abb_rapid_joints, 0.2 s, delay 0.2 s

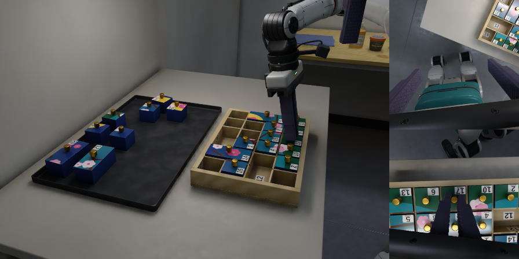R joints 66 96 -72 132 101 -87 -104, 246 -353 66, -17 14 -97, 65 76 0, 13. L joints 137 4 -88 84 -43 98 -95, 301 -53 362, 0 0 -100, 0 -100 0, 128. Torso joints 363. Base. Camera 614 337 484, -16 -86 -48, -98 18 -1
T_ROB_R: MoveAbsJ [66.1,96.4,-71.8,132.3,100.8,-87.3,-104.3], vmax, fine, tool0;
T_ROB_R: g_MoveTo 12.6;
T_ROB_L: MoveAbsJ [137.0,3.6,-88.2,84.4,-43.4,97.8,-94.8], vmax, fine, tool0;
T_ROB_L: g_MoveTo 128.0;
Set_torso [363.4];
Set_base [0.0,0.0,0.0];

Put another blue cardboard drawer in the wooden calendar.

T_ROB_R: g_MoveTo 31.6;
